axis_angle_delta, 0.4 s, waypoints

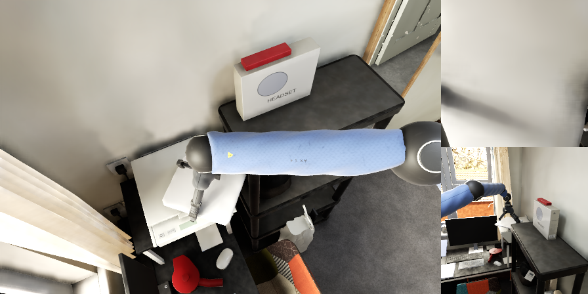R 859 374 189, 10 10 -99, 74 -67 1, 152, tips 0 -109 165, 15 106 168, -15 107 167. Camera 436 393 1080, 52 -12 -84, -38 -92 -10

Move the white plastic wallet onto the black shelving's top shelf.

position: -3.8 0.8 3.6; rotation: 0.00 0.06 -1.00 1.6; thumb: 0.0 2.4 1.1; index: 0.0 -1.8 0.8; middle: 0.0 -1.9 0.9
